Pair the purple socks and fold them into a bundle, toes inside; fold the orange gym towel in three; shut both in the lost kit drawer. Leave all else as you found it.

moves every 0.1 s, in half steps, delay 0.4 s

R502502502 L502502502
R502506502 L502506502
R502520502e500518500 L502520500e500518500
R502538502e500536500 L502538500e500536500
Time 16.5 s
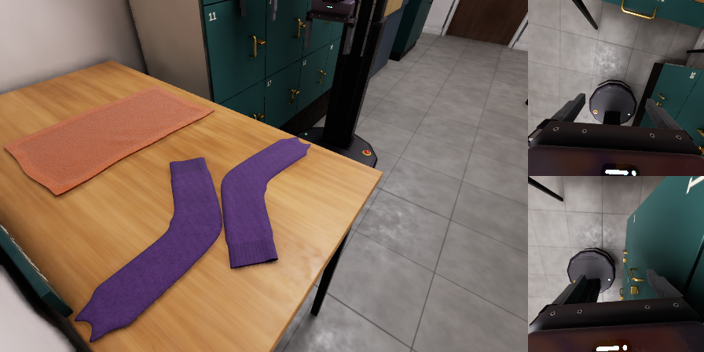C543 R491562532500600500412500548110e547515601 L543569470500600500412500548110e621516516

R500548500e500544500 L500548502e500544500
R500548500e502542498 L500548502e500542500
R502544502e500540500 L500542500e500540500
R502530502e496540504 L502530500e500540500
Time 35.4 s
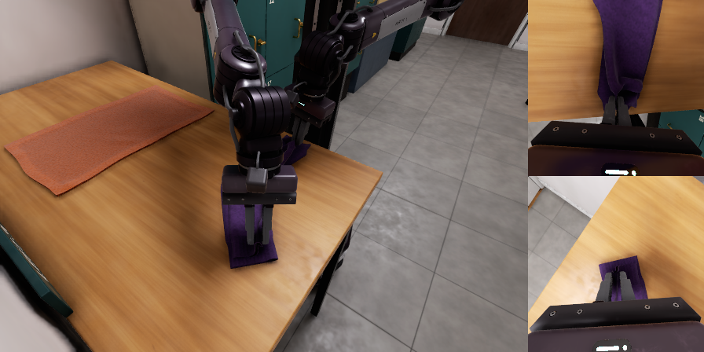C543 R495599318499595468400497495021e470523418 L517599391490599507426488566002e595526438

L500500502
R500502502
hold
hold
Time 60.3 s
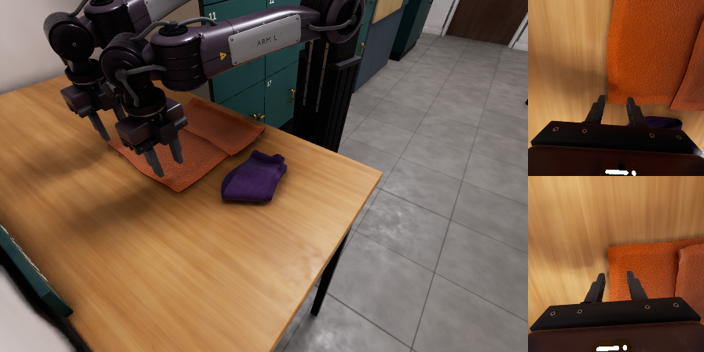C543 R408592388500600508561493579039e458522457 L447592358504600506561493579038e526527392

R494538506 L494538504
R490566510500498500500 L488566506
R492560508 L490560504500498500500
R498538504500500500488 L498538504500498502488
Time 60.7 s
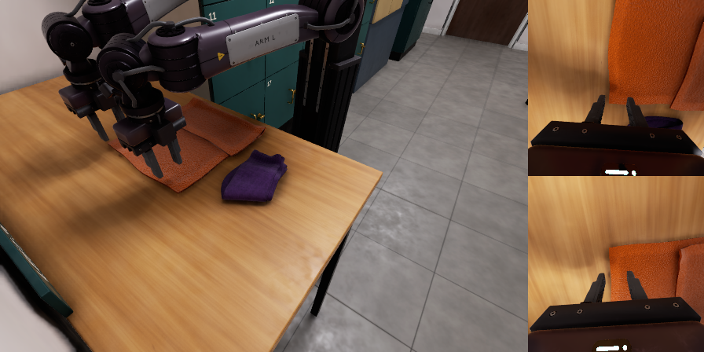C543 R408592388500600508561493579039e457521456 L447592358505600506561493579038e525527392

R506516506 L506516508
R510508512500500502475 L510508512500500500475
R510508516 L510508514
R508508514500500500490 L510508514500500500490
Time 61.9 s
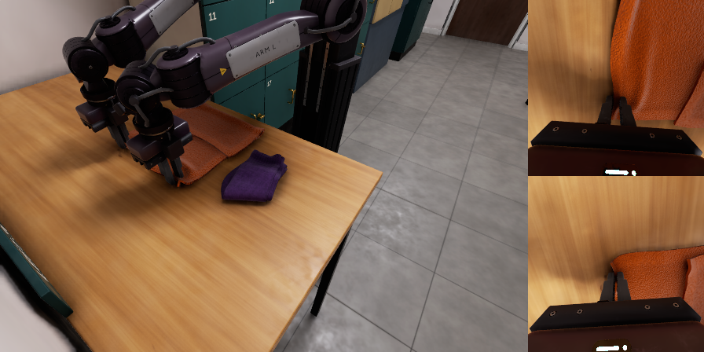C543 R409603392500600508560494580004e459522457 L447603362504600505560493580007e526527390

R510488516500500500500 L514488512498502500500
R517464526498500502500 L523464523496502502500
R525436535494502506500 L531436535492502504500
R533418545490502508500 L537420545490502504500
R544424557490502506500 L546424555490500506500
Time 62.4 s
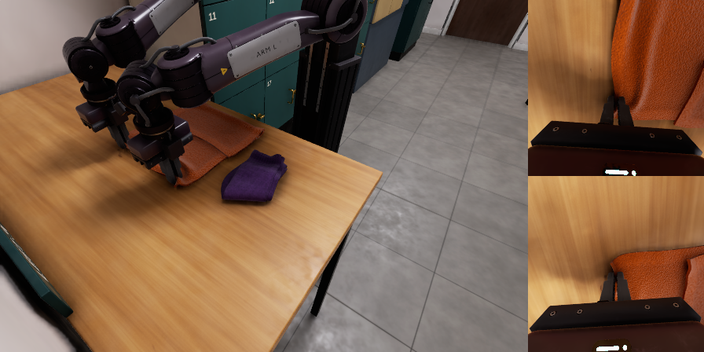C543 R409603392500600508560494580004e459522457 L448603362503600505560494580007e526527390

R552438564492500506500 L552436562492500506500
R560452572492500506500 L558452570492500506500
R564468576492500504500 L562468576494500506500
R566496578494500500500 L564496580500500508500
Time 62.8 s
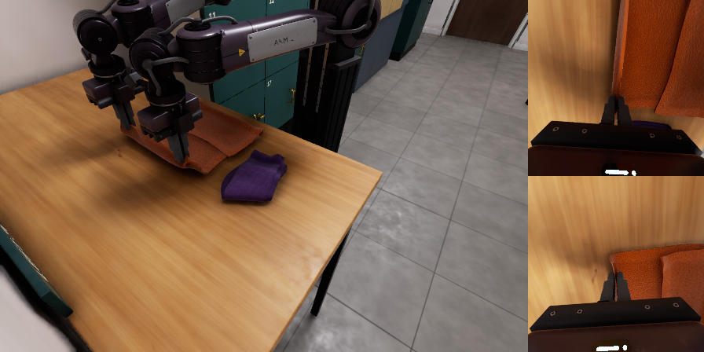C543 R414591399496600503561500579004e464529471 L453591369500600500561500579004e537531398

R566522578496500496500 L564522580504502510500
R562542576496500496500 L560542576506502510500
R558554570496500496500 L554552570506500508500
R550564561 L546564563504500506500
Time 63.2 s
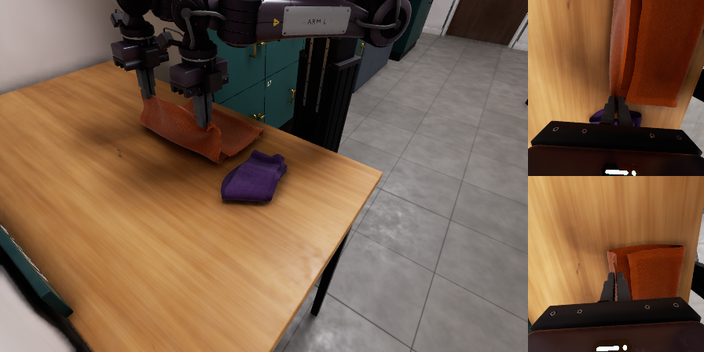C543 R426580414491600497561508579004e469532494 L465580384494600495561508579004e555532405

R542568551500500498526e581476518 L540568553502500502525
R527554533e552482508 L527554533
R513534520e530490499 L515536518e506496486
R504516508e512496498 L504518508
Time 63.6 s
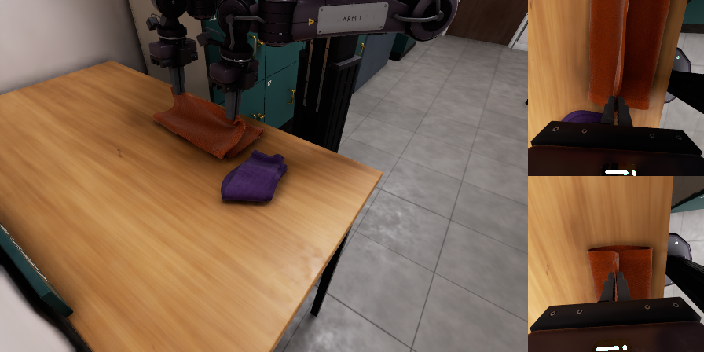C543 R440587430494600493561509579004e488529509 L478587400488599498561509579004e574528402

Re502500500
hold
hold
R500502500
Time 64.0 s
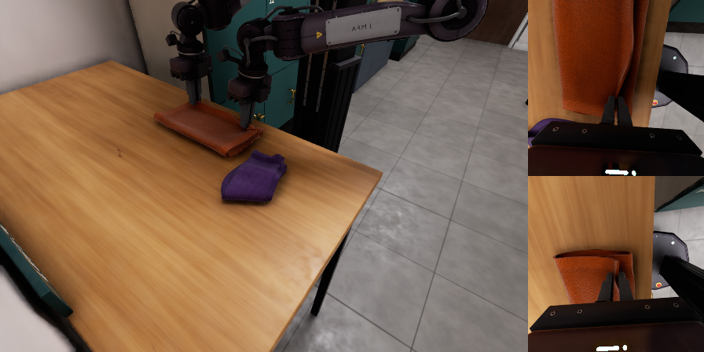C543 R446598438495600493561509578016e501525510 L484598408487599499561509579004e578526393

hold
hold
R517496524 L519496523
R533488545 L535486545
R535470547 L535470545
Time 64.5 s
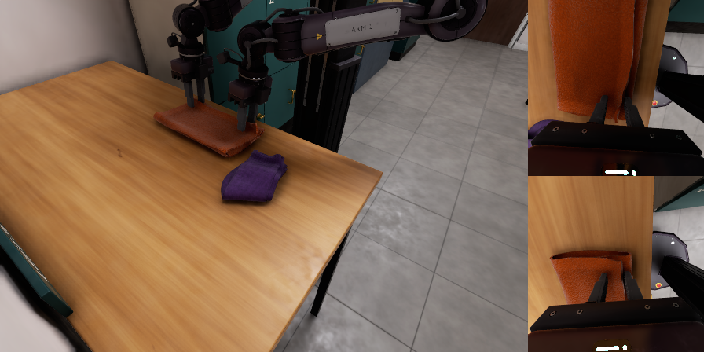C543 R446599438495600493561509579030e501525510 L485599408487599499561509579029e578526393

R527454533 L525456533
R517456520 L515458520
R508470512 L508468512
R504486506 L504484506
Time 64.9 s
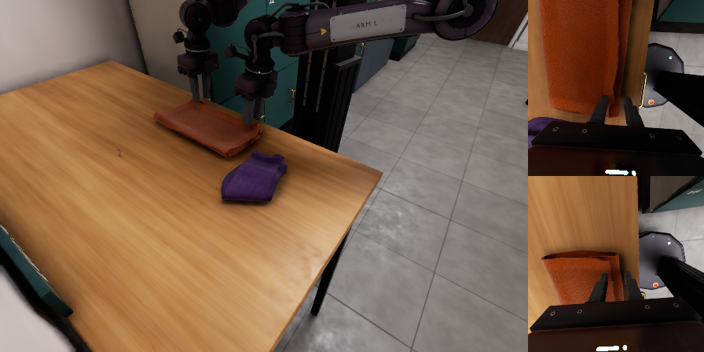C543 R451597444495600493561509578030e505522515 L489596414487599499561509579029e580524390

R502496502 L502496502
hold
hold
hold
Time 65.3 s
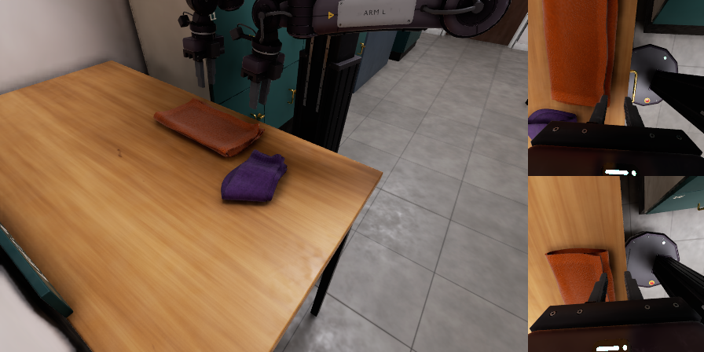C543 R454588448495600493561509579030e503518524 L492588418487599499561509579029e583522386

hold
hold
R500504498
hold
R500502500
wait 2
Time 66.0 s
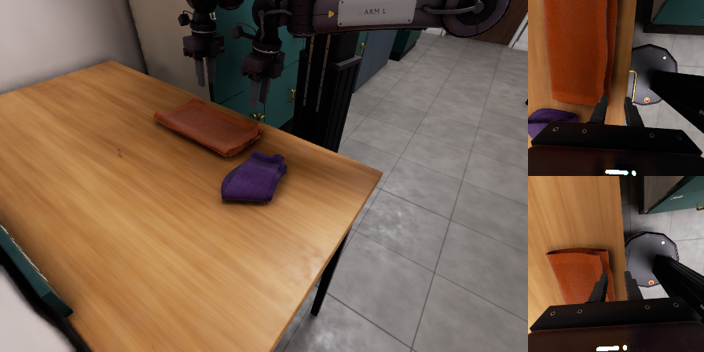C543 R454588448495600493561509579030e503518525 L492587418487599499561509579029e583522387

B497500501
B489500502
B477500503
B465499504
B455499506
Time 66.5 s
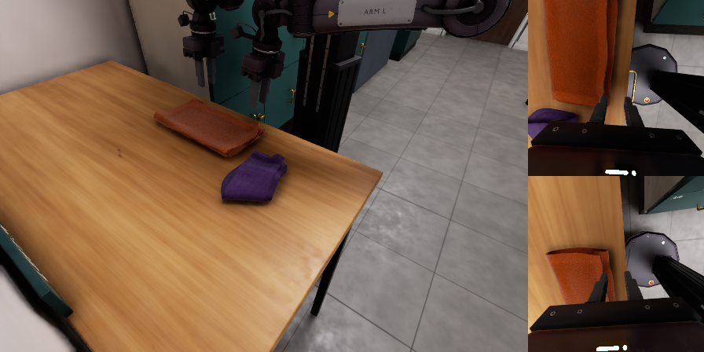C543 R454588448495600493561509579030e503518525 L492587418487599499561509579029e583522387

B447499507
B442499508
B440498509
B439498509
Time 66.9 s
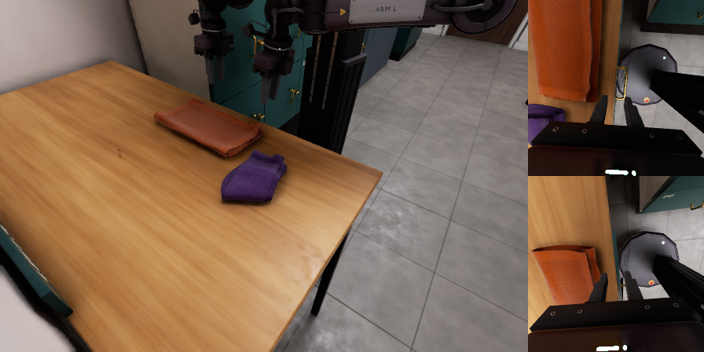C543 R462588455495600493560508579030e509518530 L501587425487599499560508580029e590522393

B440498508
B444499507
B451499507
B460499506
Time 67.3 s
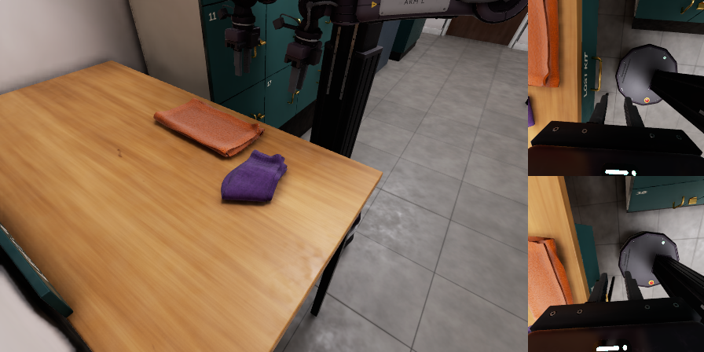C543 R482588471495600493558509581030e526518547 L521587442487599499558509581029e610522411

B470499504
B481500502
hold
hold
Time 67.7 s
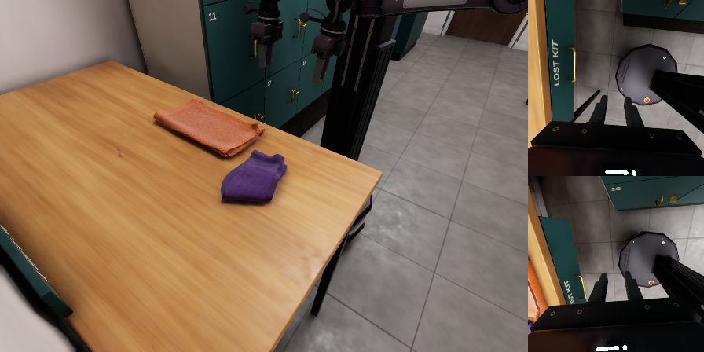C543 R499588486495600492557509582030e542518563 L539587459487599498556509582029e630522430

hold
hold
hold
hold
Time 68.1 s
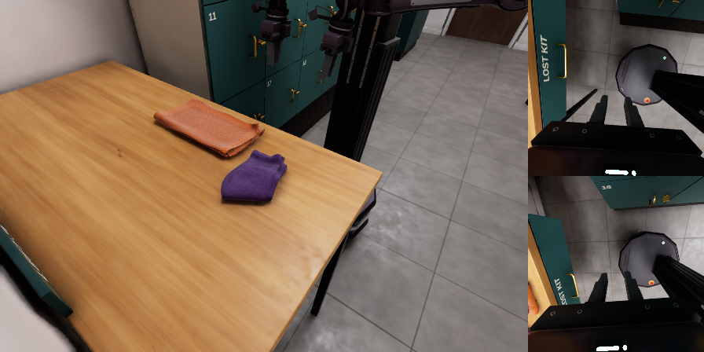C543 R504588490495600492556509582030e548518570 L545587463487599498556509583029e637522437

hold
hold
R480502485500488502503 L492512490498502504500
R459502465498476506505 L483522480496502508500
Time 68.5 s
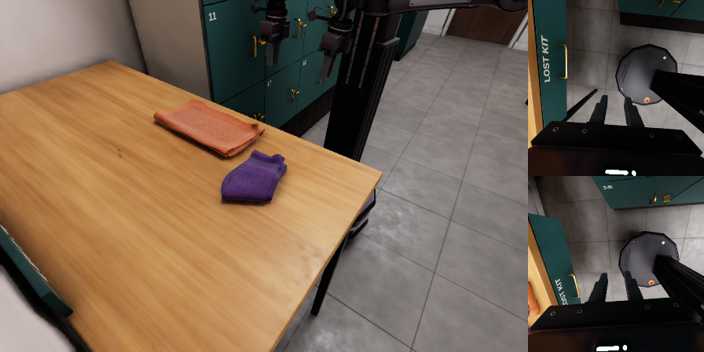C543 R504588490495600492556509582030e548518569 L544587463487599498556509583029e636522437

R436502448496464508500 L473534469494502510500
R422502436496454510508 L467542461492504514500
R416502430496450510500 L465544459490506516500
R416502432496450510504 L465542459490504516500
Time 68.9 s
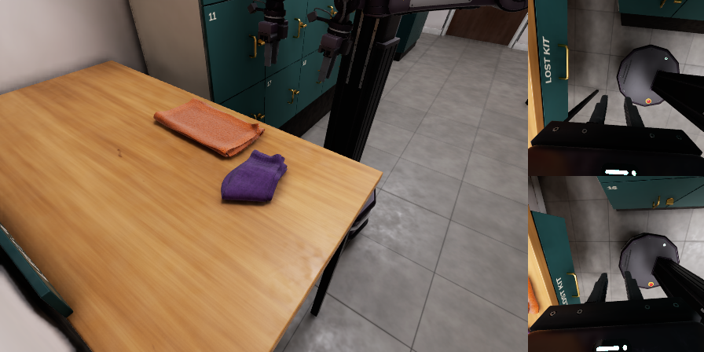C543 R501588488495600492551510586030e547519568 L543589462485599498556511582029e636522436

R418500432496452510500 L465542459492504516500
R418500432496452512503 L465542461492506516500
R416500430494450512500 L465542461492506516500
R416500430494450510503 L465540461490504516500
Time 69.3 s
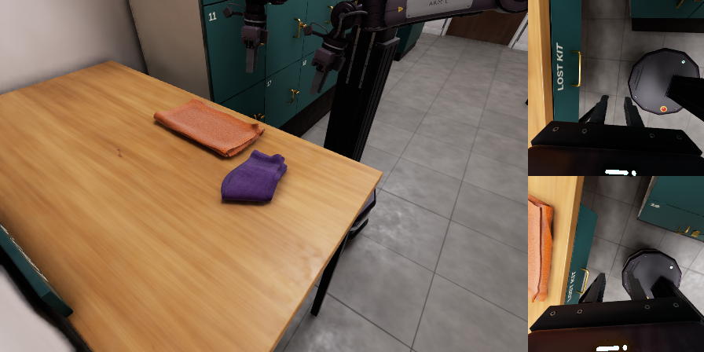C543 R483588474491599487518514597042e542526555 L535597453474596492557522579029e632522427

R418500432496452510500 L465540461490504516500
R420500432496452512503 L467542463492504516500
R418500432494452512500 L467542463492504516500
R420500434494452510503 L467540463490504516500
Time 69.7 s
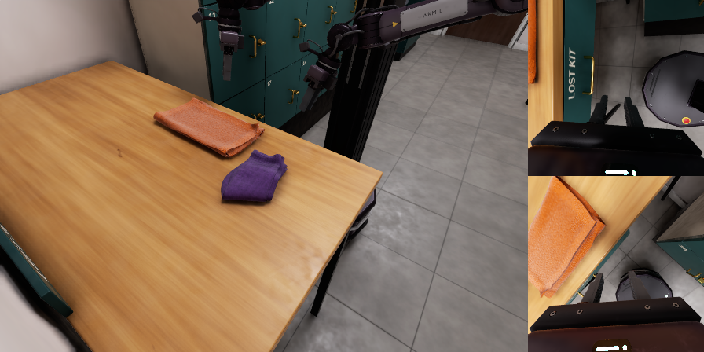C543 R465588458490597480479517596048e534531537 L527607444463592488556533576029e627522422

R426500438496456510500 L469536463492504514500
R434498446496462510500 L473532469494504512500
R451498461496470508500 L479524477494504510500
R469500475498480504500 L488516486496502508500
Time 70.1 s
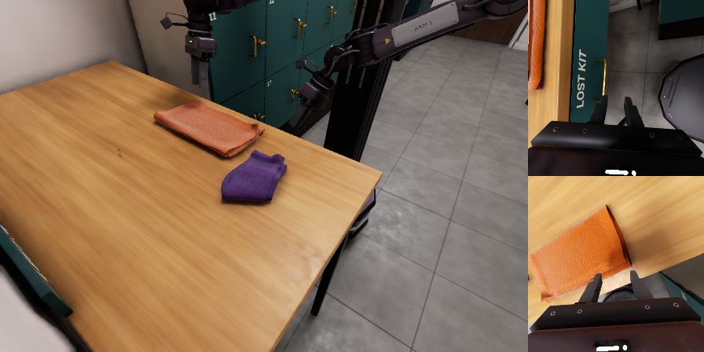C543 R446588443490596474444517581054e520531520 L519616436451586484554544572029e621523421

R486500490498490502500 L496508494
L500504500
hold
hold
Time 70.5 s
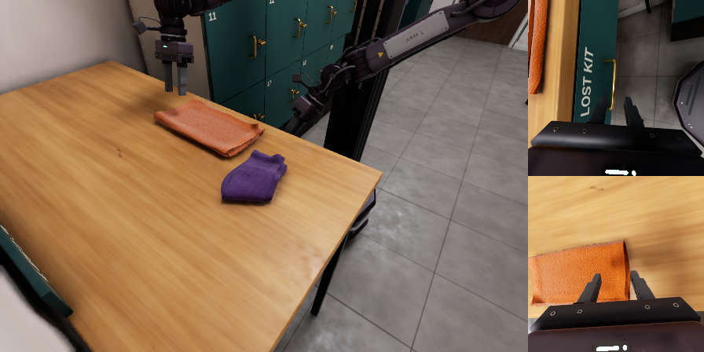C543 R433588432493595469424514563054e505526510 L513622429443580482552552568029e616525422

R502502500
hold
L488518496
L466548489
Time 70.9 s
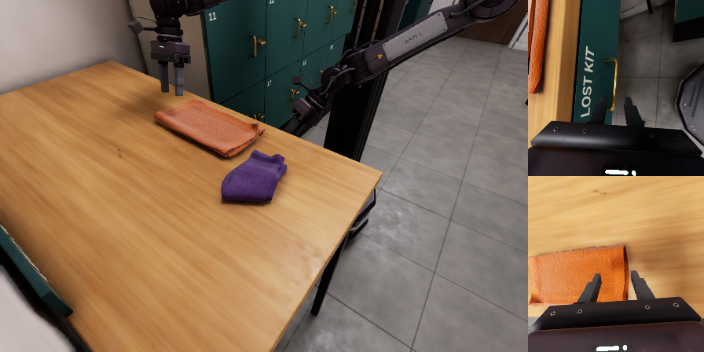C543 R432588431493595468422514561054e502525508 L513622429443580481551553568029e615525423

L455562483500500500490
L462556485
L478538493500500500482
L494516500
L506504506500500500494
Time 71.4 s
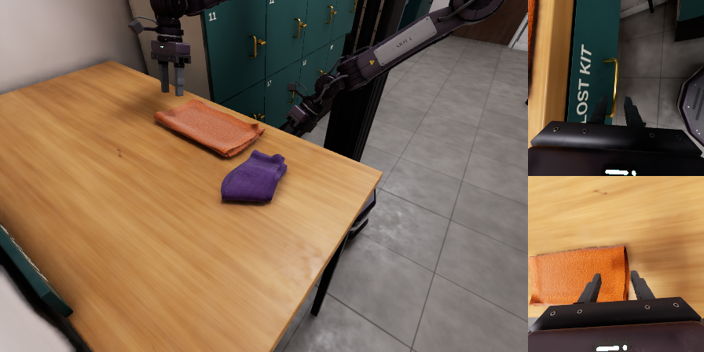C543 R432588431493595468422514561054e502525508 L508629427443580481551553568029e609527425

L508502510
L525504531500502498500
L552504568
L573504598500502498496
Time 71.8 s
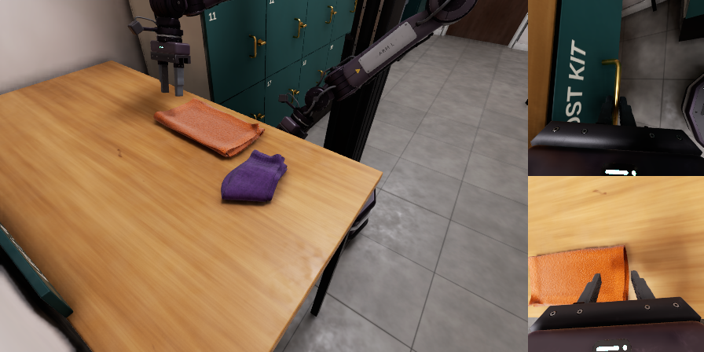C543 R432588431493595468422514561054e502525508 L503635425442579481550553568010e599528429

L577504602
L573506596
L573506594e537500525
L575506596
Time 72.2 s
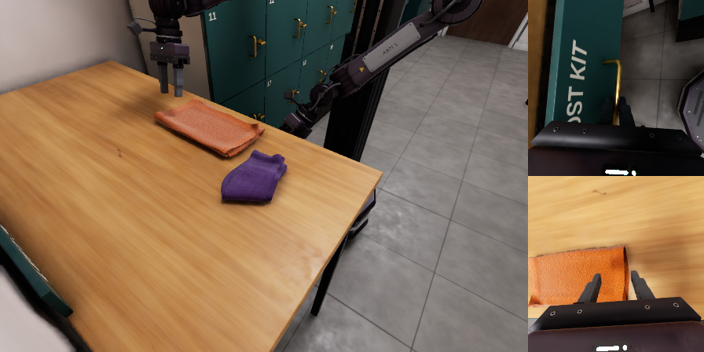C543 R432588431493595468422514561054e502525508 L509635433442579480550553568010e603529431

L575506596
L575506596
L577506596
L566506580502504496518
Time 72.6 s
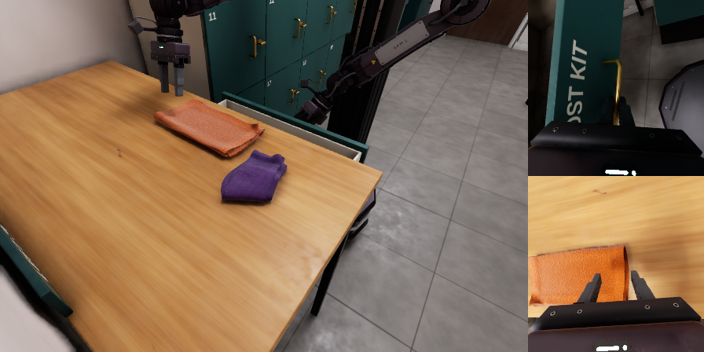C543 R432588431493595468422514561054e502525508 L524635453442579480550554568010e613530437

L546506553
L527506525
hold
L510504506500502498500
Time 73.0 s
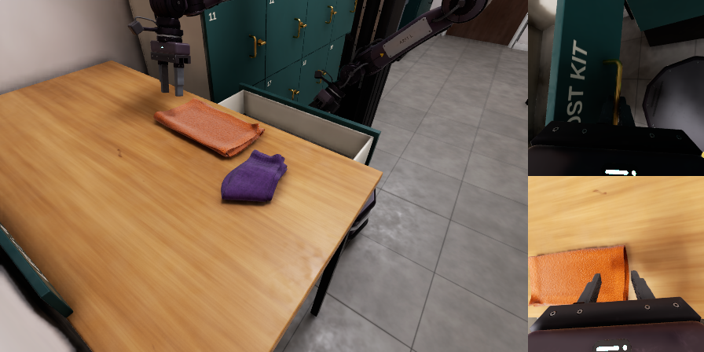C543 R432588431493595468422514561054e502525508 L538635472442579480550554568010e619530447

hold
hold
L502502500
hold
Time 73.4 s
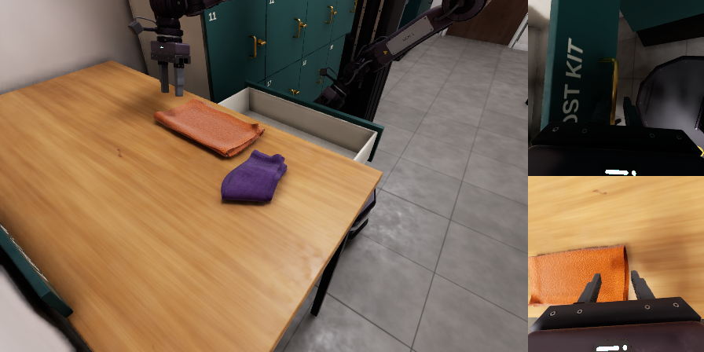C543 R432588431493595468422514561054e502525508 L543635477442580481551553568028e621530450

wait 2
L518482509510500494500
L534458515522498487507
L540432505534490485500e568468430
L534414491540478487518
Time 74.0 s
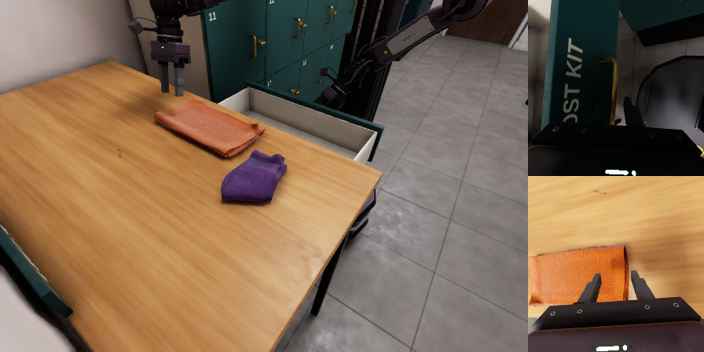C543 R432588431493595468422514561054e502525508 L543635477442580481551553568028e621530450

L517406469538462489500
L501410454536450491525
L484420444532446493500
L470432437530444495500
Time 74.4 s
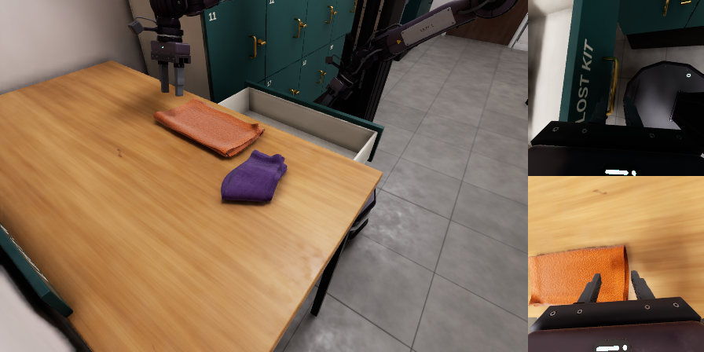C543 R432588431493595468422514561054e502525508 L550624478451587494551534579028e631526441

L454446427526442499500
L444460424522440501500
L434470422522440503500
L430474418520440503503
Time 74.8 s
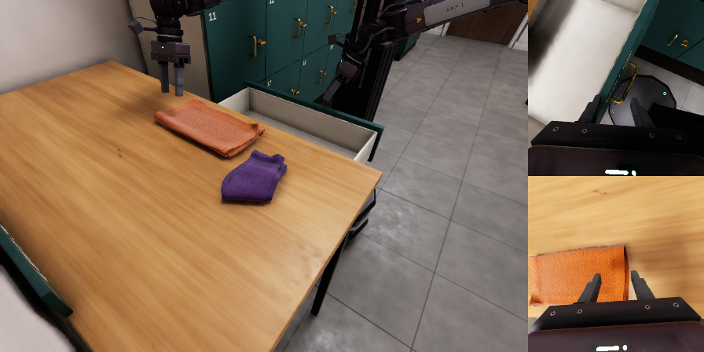C543 R432588431493595468422514561054e502525508 L548604468457591501519508598053e643517432

L429476416518442503500e463532535
L430478418518442503500e451536541
L430480418518442503500e439538548
L430480420518446503500e425538548
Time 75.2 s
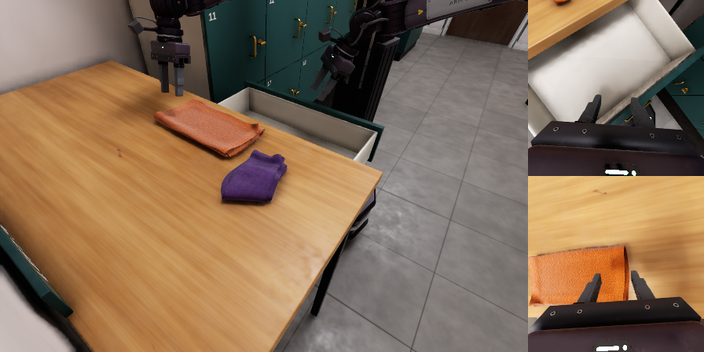C543 R432588431493595468422514561054e502525508 L535596450457590498475490596053e644517434

L428482422514454502500
L426486424510464498500
L422490424504478496500
L420494426500490492500
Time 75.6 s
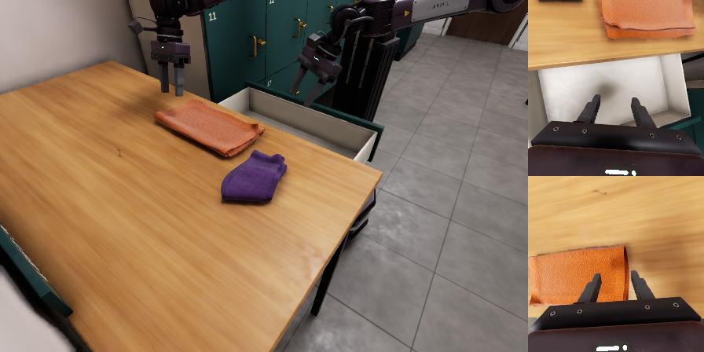C543 R432588431493595468422514561054e502525508 L519591432457590491437477574056e633525444

L420498428496500490500
L420500432496506490500
L426502436496506490500
L434500444496506490500
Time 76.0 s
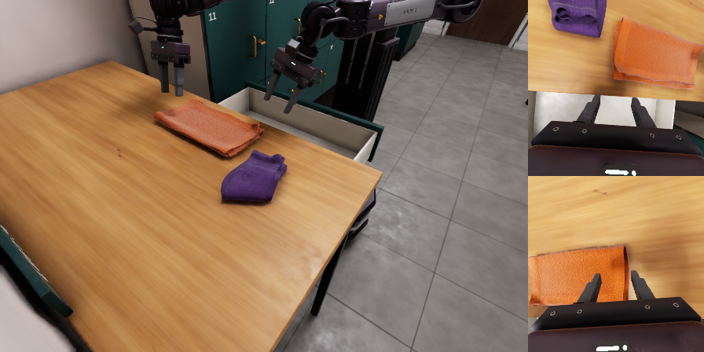C543 R432588431493595468422514561054e502525508 L502588415462592488421475556056e612531448

L451500459496506494500
L469500473496504496500
L488500486
hold
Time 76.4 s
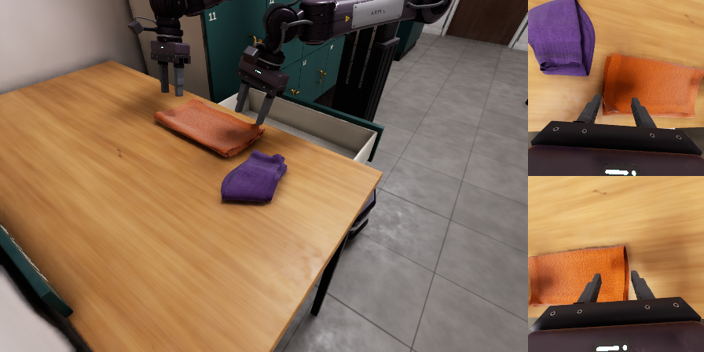C543 R432588431493595468422514561054e502525508 L485588400469594486421483559056e589530439

L502502502
hold
R500504502 L504504500
R500524502 L510524494
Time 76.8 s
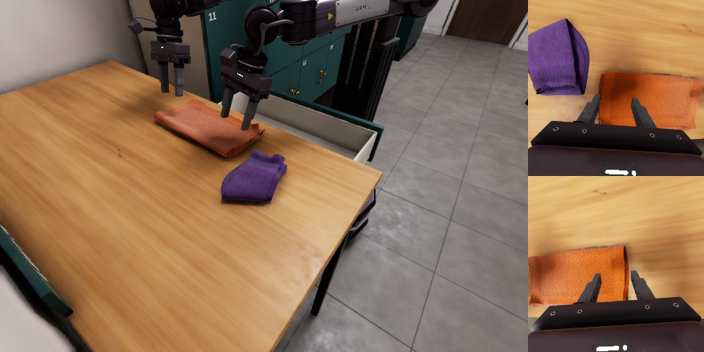C543 R432588431493595468422514561054e502525508 L478588395472595485422486561056e579526433

R502544504 L516544490
R502554504500502502500 L514554492
R500552504 L510554496
R500544502 L506544498
R502530500500500500483 L502530500500502500481
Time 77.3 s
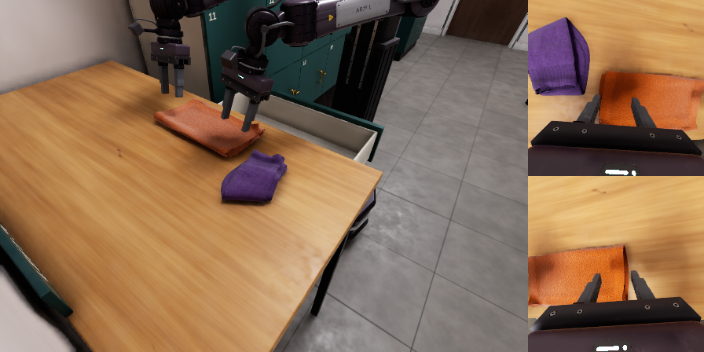C543 R432590431493595468422514561054e502525508 L479590395472595485422486561056e579526433

R508516496 L494516506
R514506492500500500465 L488506512500500500463
R520504487 L484506514
R518504489502500500490 L486506514500500500460
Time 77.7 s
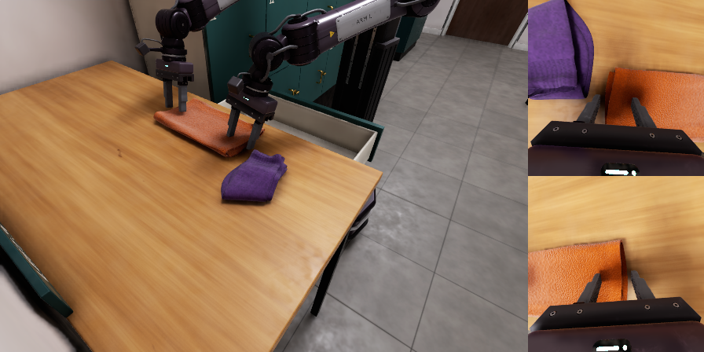C543 R432601432492595469422514562054e499524508 L481601393472595485422486561056e578525432

R516506494502500500490 L488506512500500500490
R518508491500500500490 L490508512500500498490
R514508494500500500490 L498510506500500498494
R510508498502500500490 L502510504500500498495
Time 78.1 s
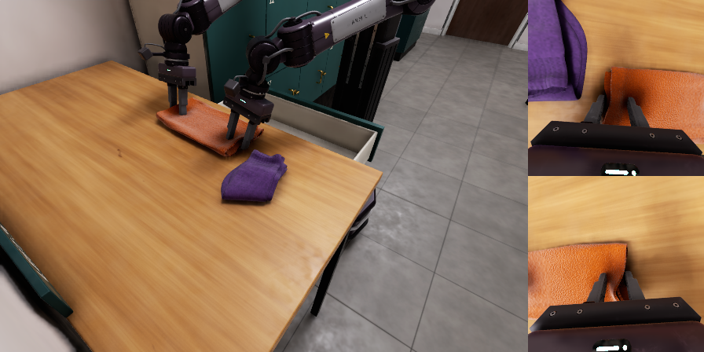C543 R434602430492594468422514561026e500523507 L478602395471595485423486562034e576524432

R506506502502500500490 L502508504500500498490
R502508504500500498493 L502508504500500498490
R500510504500500498494 L504508502500500498492
R502508504502500500494 L506510500500500498495
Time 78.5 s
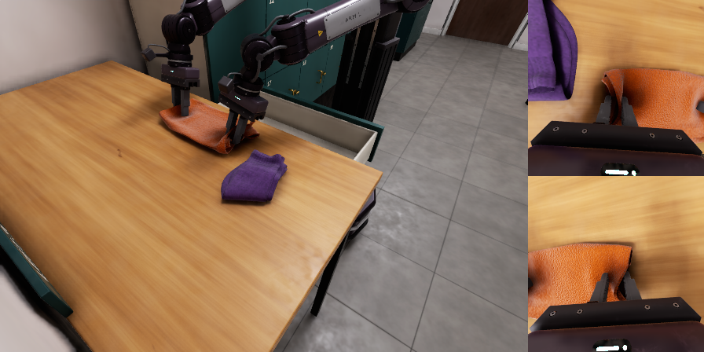C543 R437602428492594468422514561028e501524507 L476602397471595485423486562022e574523432

R502508504502500500494 L504510500500500500493
R502510504502500500495 L504508502500498498493
R502510504502500500495 L504508502500498498493
R502510504502500500495 L506510500500500498495
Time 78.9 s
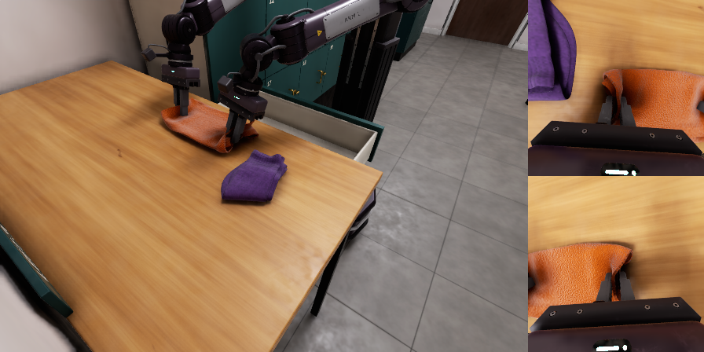C543 R437602427493594468422515561013e501524507 L476602397471595485423486562015e573523432

L506510500500500498495
L506510500500500498495
L506510502500500498495
L506510500500500498495
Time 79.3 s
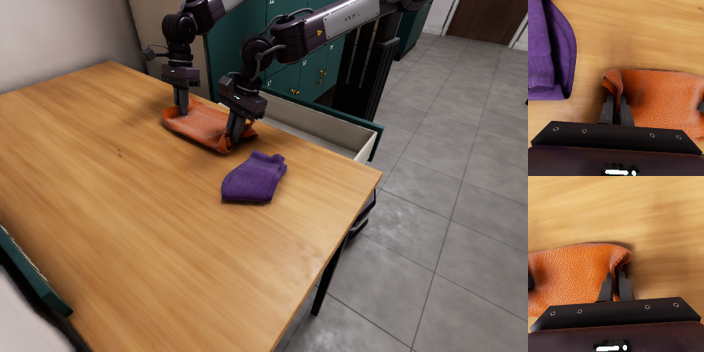C543 R437602427492595468422514561009e501524507 L475601397471594485422486561009e573523432

L506510500500500498495
L506510500500500498495
hold
hold
hold
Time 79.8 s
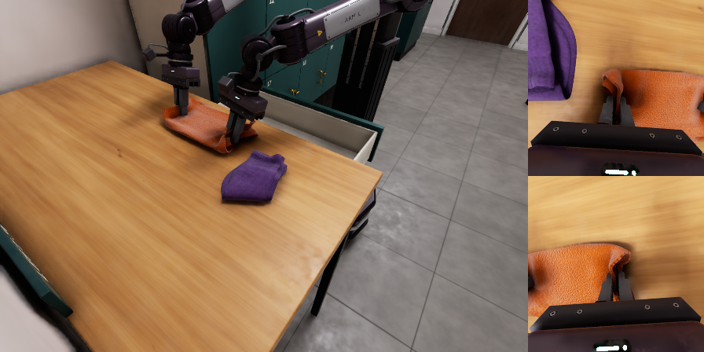C543 R437601427492595468422514561009e501524507 L475601397471594486423485562009e573523432

hold
R511478520508500506500 L522478513496498490500
R521448537514498512500 L541448529491496482500
R542440553514496512500 L559440546491498482500
R562448566512498510500 L576450560494498484500
R576474572510500506500 L588476565498498488500
R582498574508500500500 L594500565502500492500
R584510574508500498500 L596514565504500492500
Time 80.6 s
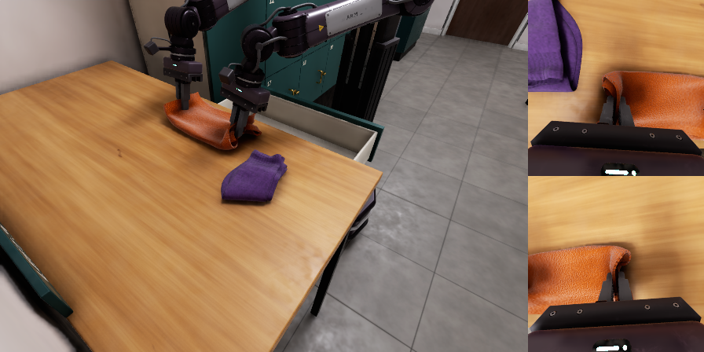C543 R439596431489596473421508561008e505527512 L479596400477596482421492561008e578525433

R584512574508500498500 L594516565504500492500
R576512570506500498500 L588516561504500494500
R568512564506500498500 L580514554504500494500
R551510548 L561512540
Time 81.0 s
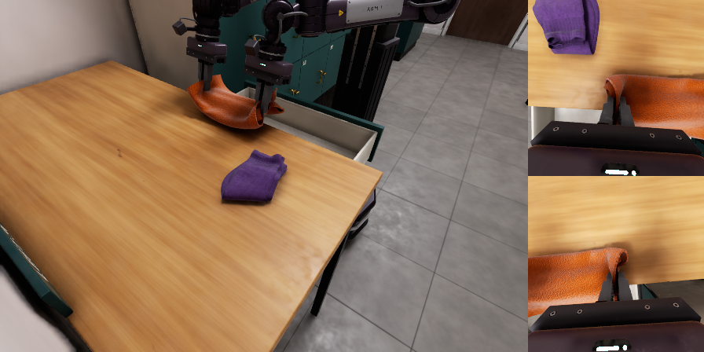C543 R455590445486597480420501561008e517532528 L496589414484597481421499561008e595530437

R533506535504500500500 L543510525502500496500
R513504520 L524506511
hold
hold
